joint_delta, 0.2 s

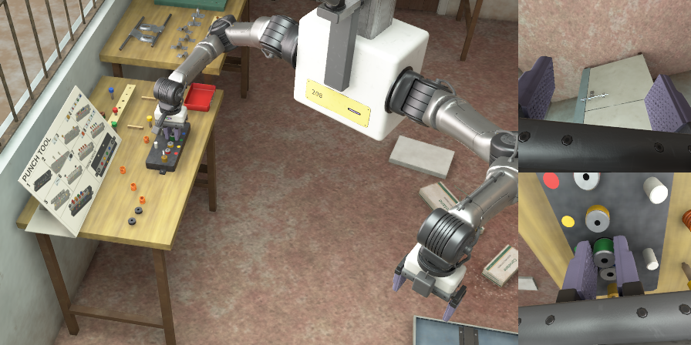R joints -43 54 27 122 -123 86 -18, 243 -506 49, 0 0 -100, 49 -87 0, 21. L joints 123 53 -119 63 108 -98 6, 577 511 436, 0 0 -100, 0 100 0, 94. Torso joints 366. Base. Camera 1327 685 1428, -57 -44 -70, -62 78 2

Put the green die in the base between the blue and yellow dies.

R504498488493494492498479 B500500500
